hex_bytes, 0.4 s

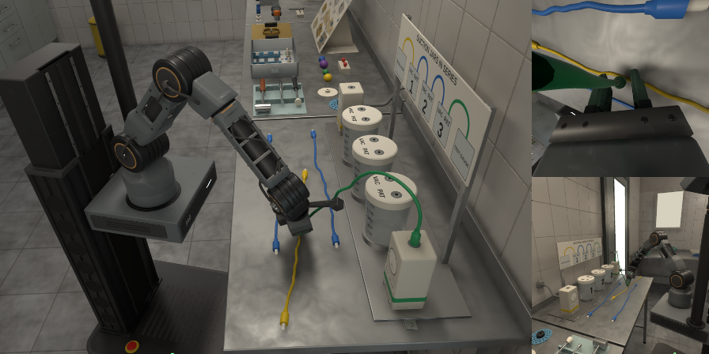R 54 758 792, 18 89 42, 20 39 -90, 31. Base. Camera 795, -3 61 79, 100 5 0

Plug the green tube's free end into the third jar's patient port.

805802802800800800FF1800800800
